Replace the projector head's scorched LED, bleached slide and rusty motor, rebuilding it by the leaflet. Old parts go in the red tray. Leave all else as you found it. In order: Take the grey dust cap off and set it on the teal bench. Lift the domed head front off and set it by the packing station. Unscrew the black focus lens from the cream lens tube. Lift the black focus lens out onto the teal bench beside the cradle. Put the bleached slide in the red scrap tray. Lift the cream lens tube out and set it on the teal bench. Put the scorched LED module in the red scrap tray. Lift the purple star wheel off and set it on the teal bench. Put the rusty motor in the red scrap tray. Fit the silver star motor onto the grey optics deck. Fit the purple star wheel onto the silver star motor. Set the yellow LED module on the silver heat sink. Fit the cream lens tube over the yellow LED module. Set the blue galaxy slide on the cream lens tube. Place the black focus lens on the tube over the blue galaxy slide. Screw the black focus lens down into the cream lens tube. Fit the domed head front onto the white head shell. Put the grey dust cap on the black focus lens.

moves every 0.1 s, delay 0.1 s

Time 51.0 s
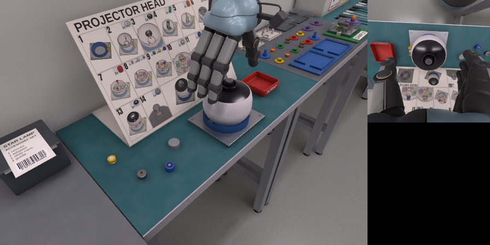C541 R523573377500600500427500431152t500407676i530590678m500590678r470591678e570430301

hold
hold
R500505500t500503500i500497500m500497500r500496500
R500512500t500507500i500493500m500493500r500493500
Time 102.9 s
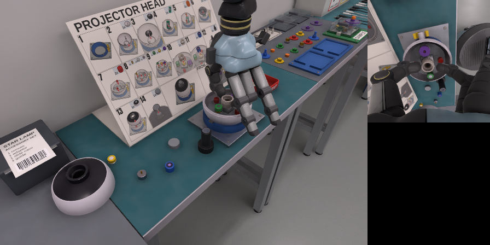C541 R523593376500600500550500413031t500472658i530625657m500526661r470623658e596454319

Rt500499500m500494500
Rt500499499m500499499
Rt500507496i500497502m500487493r500499501
Rt500516492i500494505m500476485r500496503
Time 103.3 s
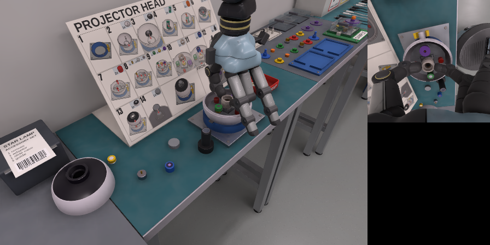C541 R523593376500600500550500413025t500473658i530624658m500521660r470623658e597454319

Rt500521488i500493506m500469479r500492507
Rt500520489i500492506m500470480r500491507
Rt500521489i500492506m500469480r500492506
R500500499i500492506r500492506
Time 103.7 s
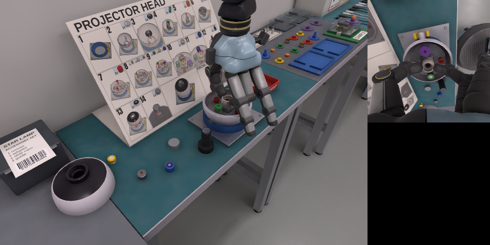C541 R523593376500600500550500413022t500475657i530615665m500520659r470614666e597454319

Ri500492505m500468480r500492505
Ri500492505r500492505
Ri500492505m500468479r500496503
Ri500492505r500495503
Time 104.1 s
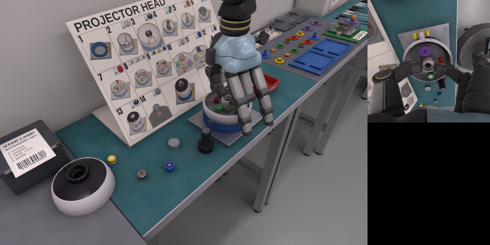C541 R523593376500600500550500413022t500475657i530606671m500520660r470606671e597454319

Ri500492505r500496502
Ri500494503r500501499
hold
R500500499
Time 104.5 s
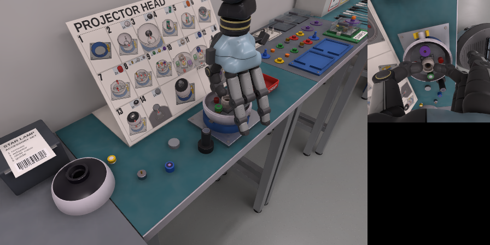C541 R523593376500600500550500413022t500475657i530598675m500520660r470601675e597454319

R500497499i500498500
R500494499
R500491499i500497501
R500489499
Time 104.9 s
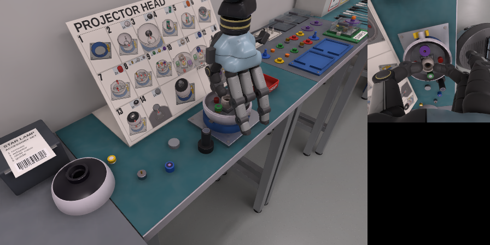C541 R523591376500600500550500413021t500475658i530595676m500519660r470603674e597453318

R500490500
R500492500
hold
hold
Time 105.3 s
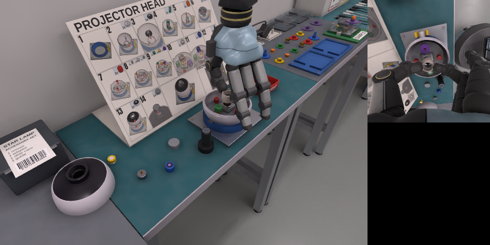C541 R523588376500600500550500414021t500475658i530594676m500519660r470603674e597451316

hold
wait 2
R500499501
hold
hold
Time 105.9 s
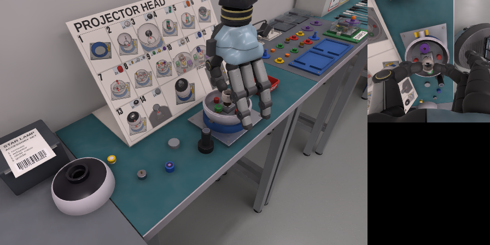C541 R523588376500600500550500414021t500475658i530594676m500519660r470603674e597451316

hold
R499495499
R498491497
R494487487500499500500
R488488476500497500500
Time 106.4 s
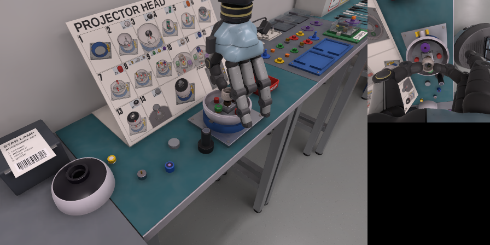C541 R523585375500600500550500414021t500475658i530594676m500519660r470603674e597449314

R482492464500496500500
R477498455500495500500e489486490
R476505452499495499500e487488493
R476510453499494500500e484492497
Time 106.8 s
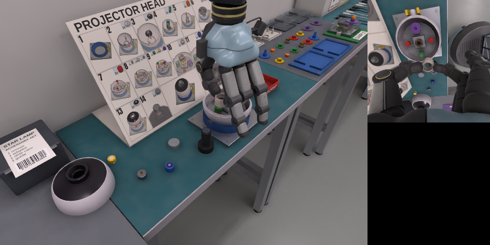C541 R515583360500600501555501417021t500475658i530594676m500519660r470603674e592443310

R477518455499494500500e481496502
R480525459500495500500e480501508
R484533469500495500500e480509516
R489536479499496500500e482514520
